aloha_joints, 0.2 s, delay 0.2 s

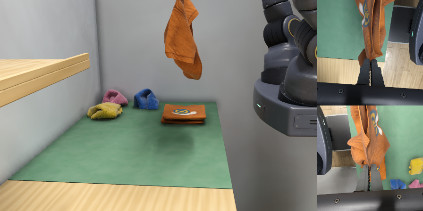R joints -30 19 3 76 -15 95 -57, 416 -78 1266, 0 5 -100, 100 0 0, 3. L joints 3 21 45 77 -28 99 -49, 416 108 1267, 0 -5 -100, -100 0 0, 2. Torso joints 586. Base. Camera 355 1084 1192, 13 -96 -25, -99 -12 -2
[0.049, 0.362, 0.792, 1.351, -0.485, 1.730, -0.861, 0.02, -0.524, 0.331, 0.058, 1.325, -0.268, 1.654, -0.990, 0.02, 0.586, 0.000, 0.000, 0.000]

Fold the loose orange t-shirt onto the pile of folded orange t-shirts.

[0.039, 0.368, 0.792, 1.346, -0.488, 1.731, -0.854, 0.01, -0.521, 0.329, 0.057, 1.323, -0.268, 1.658, -0.995, 0.00, 0.586, 0.000, 0.003, 0.000]
